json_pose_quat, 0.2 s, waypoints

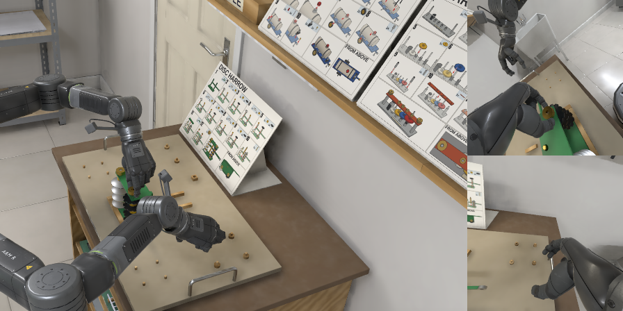R 563 -304 161, 14 40 -91, 94 -34 0, 69, tips 15 5 124, 24 89 125, 6 89 125, -10 41 66, -21 39 60. L 486 -54 155, 0 1 -100, -2 100 1, 14, tips 17 -27 124, 15 -67 125, 6 -45 63, -10 -43 56, -22 -42 51. Base. Camera 64 -1255 1157, 43 70 -56, 88 -46 9
{"right": {"position": [0.563, -0.304, 0.161], "rotation": [0.125, -0.800, -0.559, -0.175], "gripper": 0.069, "thumb": [0.015, 0.005, 0.124], "index": [0.024, 0.089, 0.125], "middle": [0.006, 0.089, 0.125], "ring": [-0.010, 0.041, 0.066], "little": [-0.021, 0.039, 0.060]}, "left": {"position": [0.486, -0.054, 0.155], "rotation": [0.001, 0.011, -1.000, -0.003], "gripper": 0.014, "thumb": [0.017, -0.027, 0.124], "index": [0.015, -0.067, 0.125], "middle": [0.006, -0.045, 0.063], "ring": [-0.010, -0.043, 0.056], "little": [-0.022, -0.042, 0.051]}, "base": [0.000, 0.000, 0.000]}

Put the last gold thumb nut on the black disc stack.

{"right": {"position": [0.563, -0.304, 0.162], "gripper": 0.070, "thumb": [0.015, 0.004, 0.124], "middle": [0.006, 0.088, 0.125], "little": [-0.021, 0.039, 0.059]}, "left": {"position": [0.485, -0.054, 0.156], "rotation": [-0.002, 0.201, -0.980, 0.000], "gripper": 0.017, "thumb": [0.017, -0.025, 0.124], "index": [0.015, -0.069, 0.125], "little": [-0.021, -0.042, 0.051]}}
